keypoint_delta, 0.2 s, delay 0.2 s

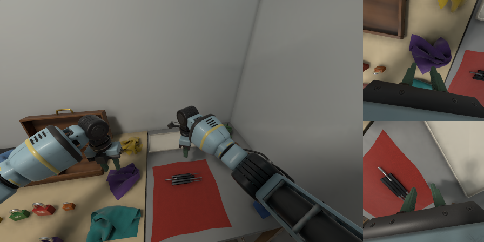R 26 503 466, 0 100 -1, 23 1 97, 36. L -287 475 353, 0 100 0, 99 0 13, 36. Base. Head -7 34. Camera 1401, 0 57 82, 100 0 0

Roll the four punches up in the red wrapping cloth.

R517502501488501505514501494 L528504513501499500501499500 B500500500
